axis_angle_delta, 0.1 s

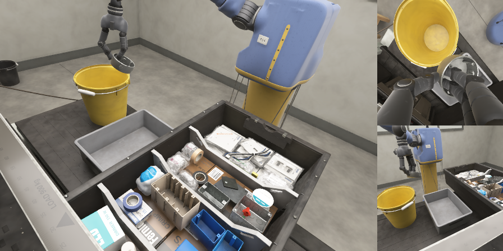R 878 -435 358, 16 -2 -99, -68 73 -13, 0, tips 0 -11 175, 15 11 178, -15 11 179. Camera 1405 439 769, -63 -47 -62, -66 74 10

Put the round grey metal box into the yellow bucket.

position: -0.5 -5.5 -0.2; rotation: -0.45 0.85 -0.28 0.8; thumb: 0.0 1.6 -0.8; index: 0.0 -1.5 -0.7; middle: 0.0 -2.0 -1.0
